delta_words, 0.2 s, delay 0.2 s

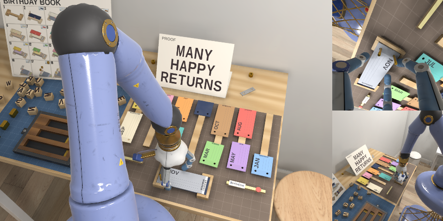R -40 863 462, 1 100 1, 28 -1 96, 60, tips 0 -54 147, 22 16 145, -28 16 147. Base. Camera 896, -6 78 62, 100 7 0

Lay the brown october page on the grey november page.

R right 8 up 32 away 12 ccw 5 open 2t500500500i506499500m500500499 B500500500
